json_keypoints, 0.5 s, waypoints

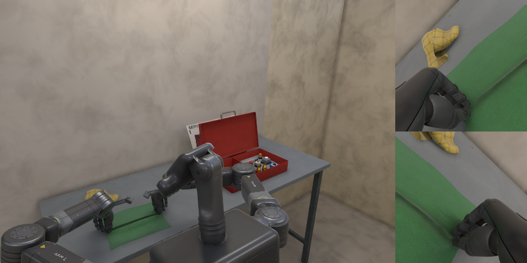R 592 -98 16, 0 0 -100, 100 4 0, 0, tips 14 41 125, 21 54 126, 4 52 126, -13 47 122, -28 49 109. L 605 124 16, 0 -1 -100, -99 16 0, 0, tips 15 -38 125, 21 -51 126, 5 -49 125, -12 -47 122, -28 -49 109. Base. Camera -381 319 782, 79 -52 -34, -55 -83 -1
{"right": {"points": [592.0, -98.0, 136.0, 582.1, -98.7, 16.0, 602.1, -97.9, 16.0], "thumb": [14.5, 41.4, 125.3], "index": [21.0, 53.7, 126.3], "middle": [4.4, 52.2, 126.0], "ring": [-12.9, 47.2, 121.9], "little": [-27.7, 48.8, 109.4]}, "left": {"points": [605.2, 125.4, 135.7, 594.8, 126.1, 15.7, 614.5, 122.9, 15.6], "thumb": [14.8, -37.5, 125.1], "index": [20.9, -50.7, 125.7], "middle": [4.9, -49.1, 125.4], "ring": [-12.3, -47.3, 121.9], "little": [-27.6, -48.8, 109.1]}, "base": [0.0, 0.0, 0.000]}

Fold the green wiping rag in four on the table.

{"right": {"points": [593.4, -98.2, 165.4, 583.3, -99.2, 45.4, 603.3, -98.4, 45.3], "thumb": [17.3, 66.9, 114.9], "index": [20.2, 39.5, 120.3], "middle": [4.7, 44.2, 122.2], "ring": [-12.8, 47.7, 121.9], "little": [-27.6, 48.8, 109.4]}, "left": {"points": [605.2, 126.5, 164.6, 594.1, 127.9, 44.7, 613.8, 124.8, 44.5], "thumb": [17.7, -62.9, 114.7], "index": [19.4, -35.0, 118.6], "middle": [5.0, -42.2, 121.6], "ring": [-12.3, -47.2, 121.9], "little": [-27.6, -49.6, 109.2]}, "base": [0.1, -0.1, 0.000]}
